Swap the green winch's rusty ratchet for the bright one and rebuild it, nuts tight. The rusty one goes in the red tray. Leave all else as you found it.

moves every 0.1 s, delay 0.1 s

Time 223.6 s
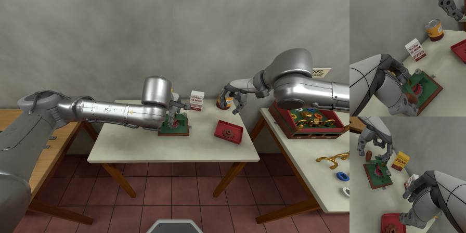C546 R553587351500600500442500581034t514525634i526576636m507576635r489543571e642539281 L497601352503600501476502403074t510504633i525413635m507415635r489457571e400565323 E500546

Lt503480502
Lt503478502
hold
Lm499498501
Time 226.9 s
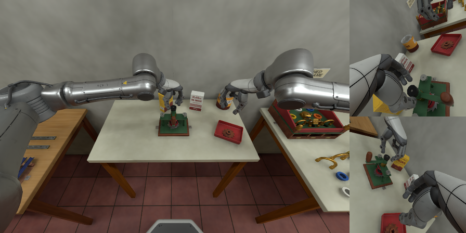C546 R554587351500600500442500581034t514525634i526576636m507576635r489543571e643538281 L497599368499600500424499435037t514476634i525423635m507423635r489457571e394558322 E500546

hold
L500500499
hold
hold
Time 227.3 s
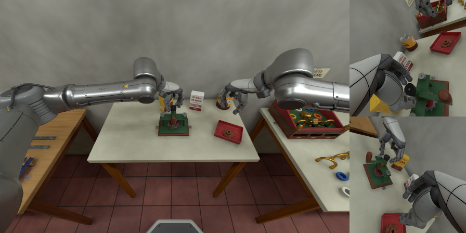C546 R554587351500600500442500581034t514525634i526576636m507576635r489543571e643538281 L497601368499600500424499435037t514476634i525423635m507422636r489457571e394559322 E500546

L491499491500500499500t500501500i500499500m500499500
L485499483t499504500i500497500m500497500
L493499476i500497500
L504500470m500504498
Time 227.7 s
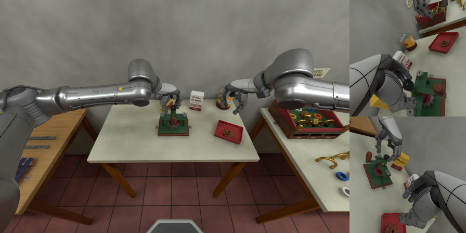C546 R553587350500600500442500581034t514525634i526576636m507576635r489543571e643538280 L494601363501600500424501435049t514478634i526416636m506410637r489457571e390559318 E500546

L493501466m501511497e487500492
L474501470m502518497
L459500495m499520497
L459500523m500506499
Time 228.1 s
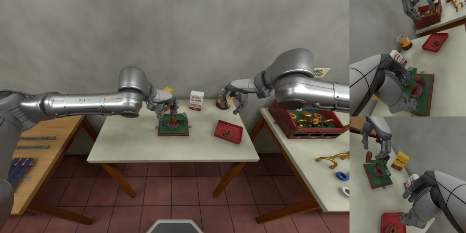C546 R553586351500600500442500581034t514525634i526576636m507576635r489543571e643538281 L486601354500600501424501435043t514480634i525419635m507422634r489457571e380558313 E500546

L478500542m500498501
L502500544
L521499529m500496501
L529498510
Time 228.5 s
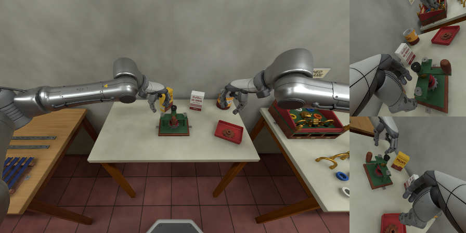C546 R554587351500600500442500581034t514525634i526576636m507576635r489543571e643538281 L484601370500600499424500435043t514479634i525420635m507420635r489457571e384556315 E500546

L527498489
L523498476
L520499470
L520500469500500499500
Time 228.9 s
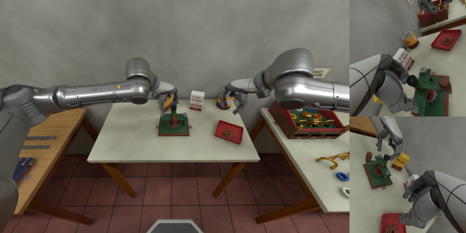C546 R554587350501600500442501581034t514525634i526576636m507576635r489543571e643538280 L494601364500600500425500434049t514479634i523412636m506417636r489457571e391558318 E500546

L518500482500494499500i502510499
L515499498500488500500i501505499m503510498
L503499515500484500500i500501500m501509499e514502507
L494499521499480500500i500499501m500502500e510500505
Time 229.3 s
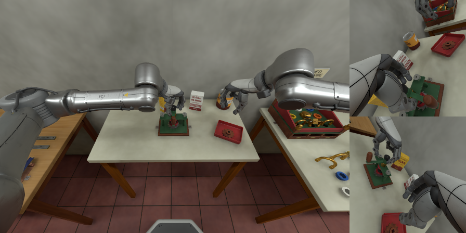C546 R553587351500600500442500581034t514525634i526576636m507576635r489543571e642538281 L498601364500600500437501422043t514480634i526421635m507420635r489457571e395561322 E500546

L492500514499468500500e517506507
L496499504500456500500i500499500m500498500e529511511
L500499499501450500500e540511514
L501498498501452500500e542503514
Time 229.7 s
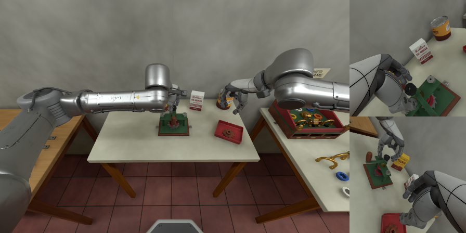C546 R554586351500600500442500581034t514525634i526576636m507576635r489543571e643538281 L497601368501600499491499400044t514480634i526420636m507420635r489457571e407564326 E500546

L500498498501470501500
L499499498501489501500
hold
hold
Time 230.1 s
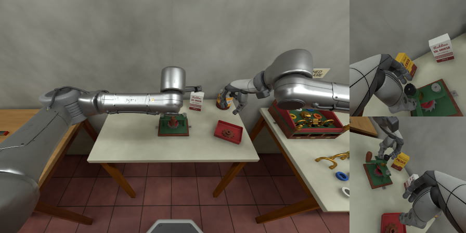C546 R553587351500600500442500581034t514525634i526576636m507576635r489543571e642539281 L496601368501600500519500402044t514480634i526419635m507419635r489457571e413565328 E500546

L501499488500505501500
L504499479499510502500e496496500
L513499481499515501500
L521499483499518500500
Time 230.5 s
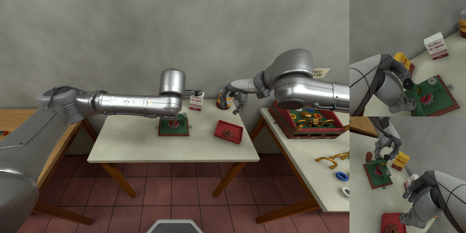C546 R554587351500600500442500581034t514525634i526576636m507576635r489543571e643538281 L499601363499600500506500400051t514480634i526415636m505410636r489457571e413563328 E500546

L511499470500519499500i500506500m502511499
L493499459500520499500i500502500m504519498
L468499470499521500500m503531496
L452500489498521500500m503547495e437491472
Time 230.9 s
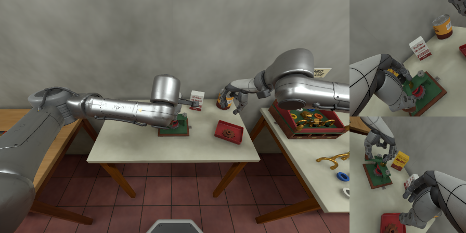C546 R553587350500600500442500581034t514525634i526576636m507576635r489543571e641538279 L497601351501600501478501402046t516465632i526420636m509384636r489457571e402564323 E500546

L495497496501500499500t496522502i500495500m498549494 B500500500
L497497502501497499500t494535504i500494500m499507498 B500501501
Lt493542504m500488503
L496502502t493545502m500485504
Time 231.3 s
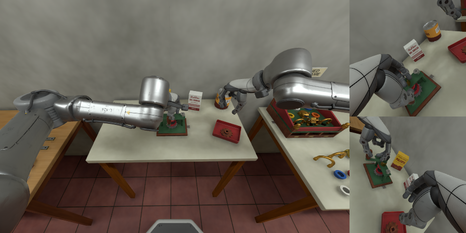C546 R552587351501600500442500581034t514525634i526576636m507576635r489543571e642539282 L497600352502600501475501403045t513481634i526415636m507424633r489457571e400564324 E500546

Lm500490502
Lt501496500
Lt502485501m500498500
Lt502484501
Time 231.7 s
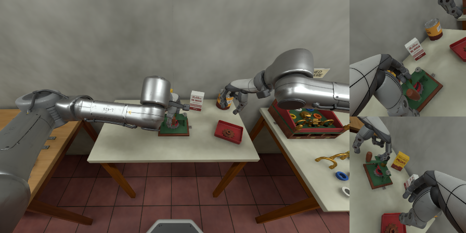C546 R553587351500600500442500581034t514525634i526576636m507576635r489543571e642538281 L497600352502600501475501403062t511493634i526414636m507415635r489457571e401564324 E500546

hold
hold
hold
L499491498
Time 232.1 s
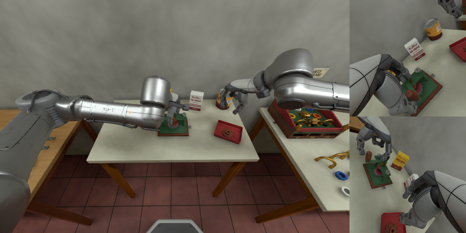C546 R554587351500600500442500581034t514525634i526576636m507576635r489543571e643538281 L497601352502600501475501403055t513485634i526414636m507414635r489457571e401564324 E500546

L499484498
L499482499
L499484500
L499489500
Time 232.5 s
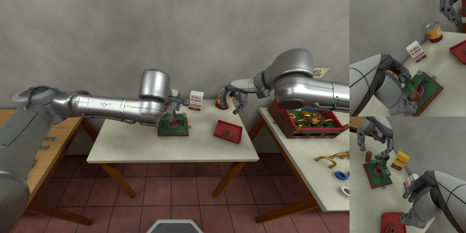C546 R554587351500600500442500581034t514525634i526576636m507576635r489543571e643538281 L497594352502600501475501403054t513485634i526414636m507414635r489457571e401560325 E500546

hold
hold
hold
L499499502500507501500t500498500i500504500m500504500
L499499506500513501500t501494500i500505500m500505500
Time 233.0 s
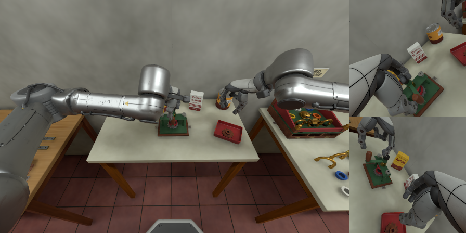C546 R553587351500600500442500581034t514525634i526576636m507576635r489543571e643538281 L497593352502600501473501404054t513485634i526414636m507414635r489457571e400559325 E500546

L498498511500516500500t501496500i500505500m500505500
L498499513500516500500t501496500i500505500m500505500
L498499517500516500500t500497500m500504500
L498500519500516500500t500497501
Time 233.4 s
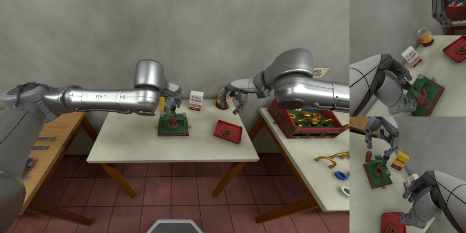C546 R554587351500600500442500581034t514525634i526576636m507576635r489543571e643538281 L497593357500600500451500413043t514480634i526421636m507421635r489457571e396557323 E500546

L498501520500516500500t500497501
L498503519500516500500t500497500i500503500m500503500e494494498
L498507515500516500500t500498500i500501500m499500500
L498509509501514500500m500499500
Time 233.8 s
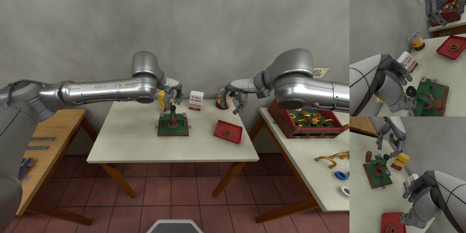C546 R554587351500600500442500581034t514525634i526576636m507576635r489543571e643538281 L496594366500600499432499427036t514476634i526424636m507424635r489457571e394555322 E500546

L499511503501509499500i500499500
L499512500500503499500i500499500
L499510499500500500500
L499507499
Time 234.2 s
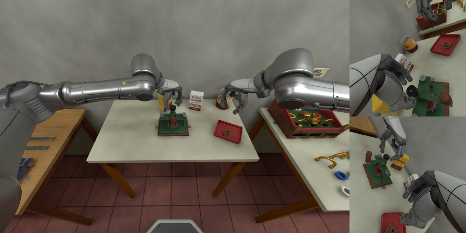C546 R554587351500600500442500581034t514525634i526576636m507576635r489543571e643538281 L496599368500600500424500435037t514476634i526423636m507422635r489457571e393558321 E500546

hold
hold
hold
hold
L491500492t500501500i500499500
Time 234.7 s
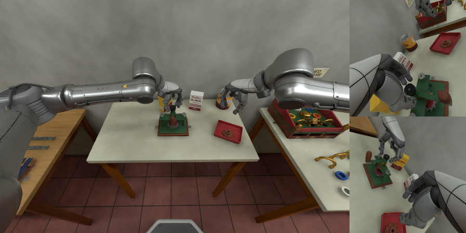C546 R554587351500600500442500581034t514525634i526576636m507576635r489543571e643538281 L496601368500600500424500435037t514476634i526423636m507422635r489457571e393558321 E500546

L485500484t499503500i500497500m500497500
L494500476
L504501469
L494500465i499504499m501511498
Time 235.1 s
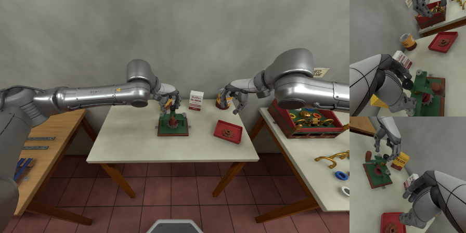C546 R554587350500600500442500581034t514525634i526576636m507576635r489543571e643538280 L494601361500600501425501434050t514478635i526418636m505407637r489457571e389559318 E500546

L475500469m502519497
L459500495m500521497
L458500523m500507499
L479501541m500498501e497487500
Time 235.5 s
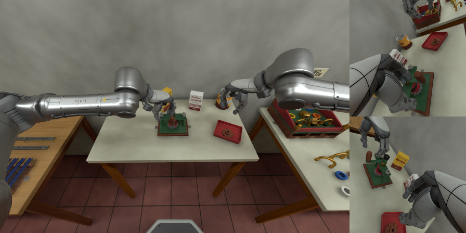C546 R553586351500600500442500581034t514525634i526576636m507576635r489543571e643538282 L483601356500600501424501435041t514479635i525420635m507424634r489457571e378558311 E500546

L503500544i500499500m500495501e516493514
L521499529
L528498510
L527498489
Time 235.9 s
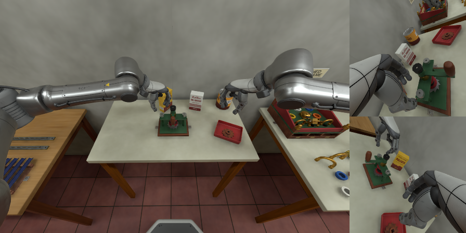C546 R553587351500600500442500581034t514525634i526576636m507576635r489543571e642538281 L485602370500600499424499435043t514479635i525419635m507420635r489457571e386556317 E500546

L523498476
L520499470
L520500469500500499500i503506500
L519500482499494499500i502511500
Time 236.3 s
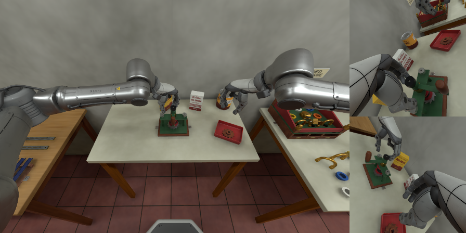C546 R554587350501600500442501581034t514525634i526576636m507576635r489543571e643538280 L494601363500600501426500433049t514479635i524413635m504413636r489457571e391559318 E500546

L516499497499488499500i501506500m504510499
L503499514500483500500i501501500m502509499
L493500521500480500500i501499500m500502500
L492500515500468500500i500498500e516505507
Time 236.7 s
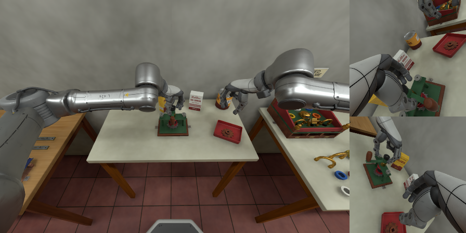C546 R553587351500600500442500581034t514525634i526576636m507576635r489543571e642539281 L497601365500600500441500419042t514479635i526421635m507421635r489457571e396562322 E500546

L497499504500456500500m500498500e530507512
L501498498501450500500m500499500e541508515
L501498497501452501500e543503515
L500499498501470501500
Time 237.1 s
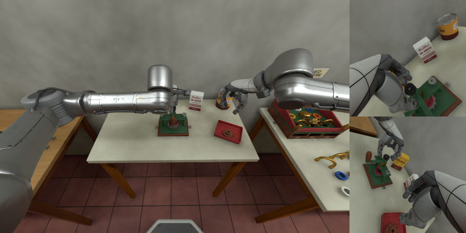C546 R554587351500600500442500581034t514525634i526576636m507576635r489543571e643538281 L496601368501600499501499400043t514479635i526419635m507419635r489457571e410564327 E500546

hold
L498499499
hold
hold
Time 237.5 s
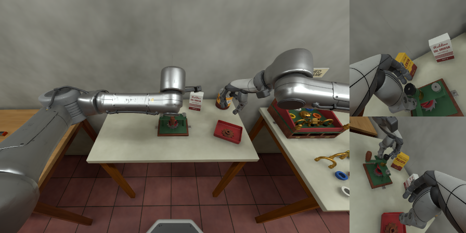C546 R553587351500600500442500581034t514525634i526576636m507576635r489543571e643538281 L496601368500600500519500402043t514479635i526419635m507419635r489457571e413564328 E500546

hold
L500499499
L500499499
hold
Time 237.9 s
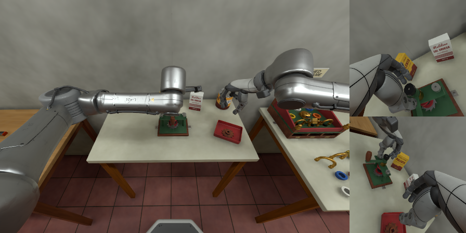C546 R553587351500600500442500581034t514525634i526576636m507576635r489543571e643538281 L496601368500600500518500402043t514479635i526419635m507419635r489457571e413564328 E500546

hold
L499500499t501497500i500502500m500502500
L499501499t501494500i500505500m500505500
Li500505500m500505500
Lt501495500i500505500m500505500
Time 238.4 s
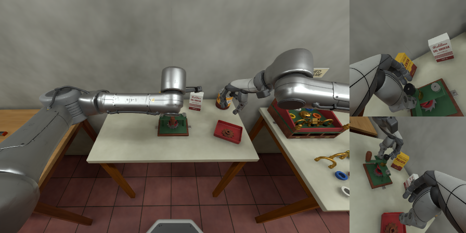C546 R553587351500600500442500581034t514525634i526576636m507576635r489543571e642538281 L496601368500600500518500402034t514474635i526423635m507424635r489457571e413565328 E500546

Lt501495500i500505500m500505500
Lt501495500i500505500m500505500
Lt501495500i500505500m500505500
Lt500500499i500505500m500502500
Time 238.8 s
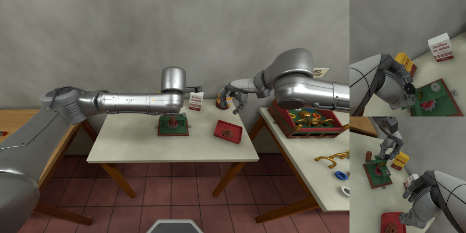C546 R553587351500600500442500581034t514525634i526576636m507576635r489543571e642538281 L496601368500600500518500402025t515470635i526429635m507428636r489457571e413565328 E500546

Li500505500m500500499
Lt500497499i500501500m500502499
Lt502480495i499507498m499510497r500500499
Lt504467488i498514495m499516494r500500497
Lt504466487i497515494m499516493
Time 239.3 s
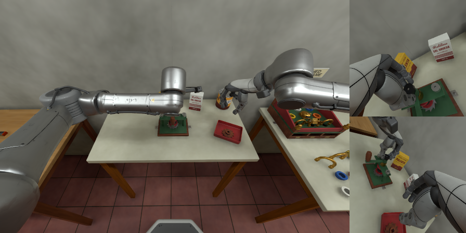C546 R553587351500600500442500581034t514525634i526576636m507576635r489543571e642538281 L496601368500600500518500402021t515468634i526432636m506430635r489457570e413565328 E500546

L499499499500502500500t504467487i497516494m500516493r500500497
L499499499500513500500t504467487i497516494m500517493r500500497e487492498
L499499499500525500500t504464484i497518493m500518492r500500497
L498499499500531500500t505460481i497519492m499520491r500500497
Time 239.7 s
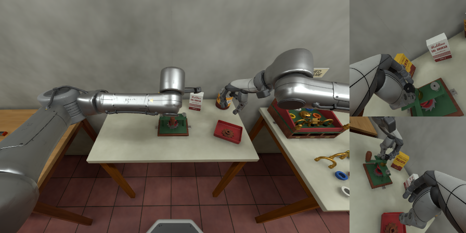C546 R553587351500600500442500581034t514525634i526576636m507576635r489543571e642538281 L496601367500600500505500400020t516467634i526432635m507430635r489457566e408562327 E500546

L498499500500533500500t505457478i497521491m499522489r500499497
L499499500500534499500t505457478i497522491m500521490r500499497
L499499500500532499500t505457478
L499498500500521499500t505458479i497523491r500499498
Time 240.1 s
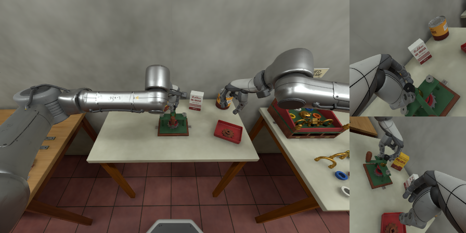C546 R554586351500600500442500581034t514525634i526576636m507576635r489543571e643538281 L496601368499600500460500408019t516466634i525431635m506432635r489456562e398560324 E500546

Lt505458479
Lt505457479i497525490m499517492r500499499
Lt505457478m498516492r500498499
L504499498500504500500t505457478
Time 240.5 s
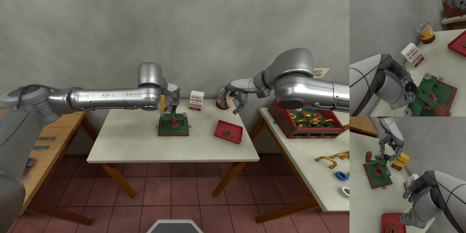C546 R554587351500600500442500581034t514525634i526576636m507576635r489543571e643538281 L496601368500600500450500413018t516467634i525430635m507434634r489455561e397560322 E500546

L503499498500513500500t505457478
L503499499500522499500t504457479i497525490
L503499499500526499500t504458479
L503498498500526500500t504457478i497526489m502514493
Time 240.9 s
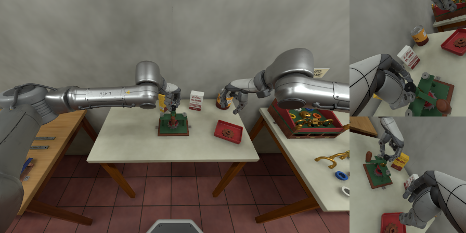C546 R554586351501600500442500581034t514525634i526576636m507576635r489543571e643538281 L496601368500600500434500425017t516466634i526430635m504436634r489453560e394557321 E500546

L503498499500518500500t504458478
L504498498t504458478
Lt503458479i495527489m500509495
L505498495t503458479
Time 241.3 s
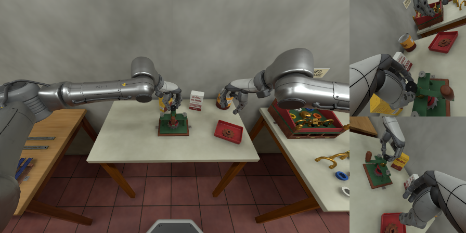C546 R554587350501600500442501581034t514525634i526576636m507576635r489543571e643538280 L495601368500600500421500438016t516466633i527429635m506438633r489453560e393555321 E500546

Lt502467486i496521492m500507496
Lt500488497i500508498m501502499
L505497496t500500499i501500500m501500500
Lt500500499i501500500m501500500
Lt500500499i501499500m501499500
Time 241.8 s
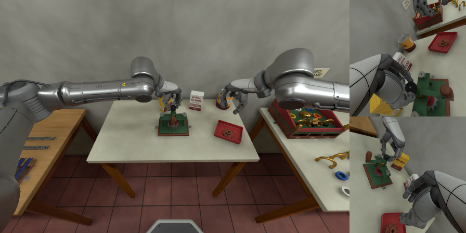C546 R554587350501600500442500581034t514525634i526576636m507576635r489543571e643538280 L495601368500600500421500439019t515468634i526428636m505438634r489453560e393555321 E500546

Lt500499500m501498500
Lt500501500i500497500m501496500
Lt499505500i500494500m501489500r500501503
L504496495t499508500i499493500m502484501r500503506
L502489497i499496500m502485501r500503507
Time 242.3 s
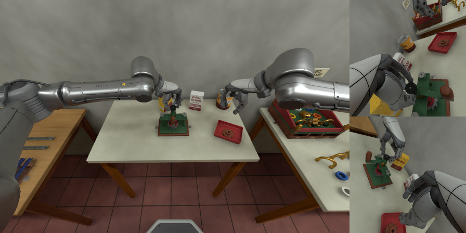C546 R554586350500600500442500581034t514525634i526576636m507576635r489543571e643538280 L496601368500600500420500440029t515473634i527424636m506430634r489454562e393555321 E500546

L497483498t500503501i499500500m501494501r500502507e499486501
L484481495500497500500t500500501i500502500m500501501r500501505
L470482490499494500500
L459485486499493500500t500499500r500500502
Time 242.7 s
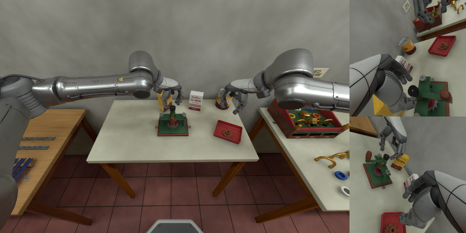C546 R553587351500600500442500581034t514525634i526576636m507576635r489543571e642539281 L492595366500600500422500437039t514477635i526422636m507422635r489457570e387550318 E500546

L452488483500493500500
L449491482500492500500
L448492482500492500500
L449494483499493500500
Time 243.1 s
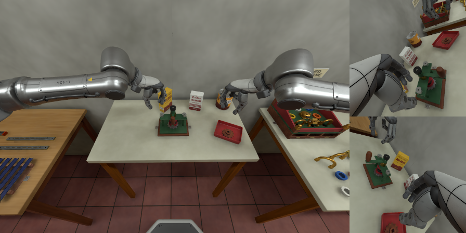C546 R554587351500600500442500581034t514525634i526576636m507576635r489543571e643539281 L472590360500600500430501429037t514476634i526423636m507423636r489457571e370545304 E500546

L449495483499493500500e465483458
L449495483499493501500
L452496483499493501500
L461497486500492500500
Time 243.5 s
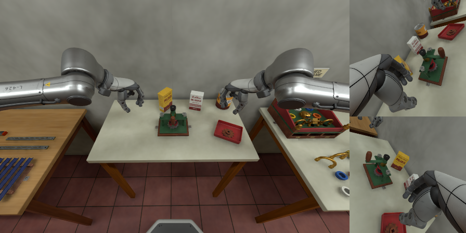C546 R554586351500600500442500581034t514525634i526576636m507576635r489543571e643538281 L450587353500600500437500422037t514476634i526423636m507423636r489457571e356538285 E500546

L472497490500493500500
L485498494499496501500
hold
hold
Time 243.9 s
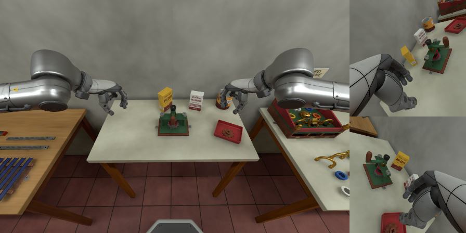C546 R554586351500600500442500581034t514525634i526576636m507576635r489543571e643538281 L440587349500600500444500417037t514476634i526423636m507423636r489457571e352535278 E500546

L501500500500500500500
hold
hold
hold
